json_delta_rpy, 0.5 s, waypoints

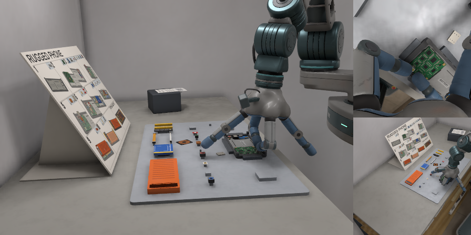R 404 189 7, 13 2 -99, 12 -99 -1, 7, tips 0 -13 127, 125 0 138, 0 13 128, -125 0 137. Camera 524 933 286, 9 -97 -24, -100 -8 -4

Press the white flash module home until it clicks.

{"arm": {"position": {"x": 0.4, "y": 14.2, "z": 0.2}, "rotation": {"roll": 5.7, "pitch": -0.9, "yaw": 0.4}, "grip": 0.05, "thumb": {"thumb_x": 0.0, "thumb_y": -0.8, "thumb_z": 0.5}, "index": {"index_x": -0.6, "index_y": 0.0, "index_z": -0.3}, "middle": {"middle_x": 0.0, "middle_y": 0.1, "middle_z": -0.1}, "ring": {"ring_x": 0.3, "ring_y": 0.0, "ring_z": 0.3}}}
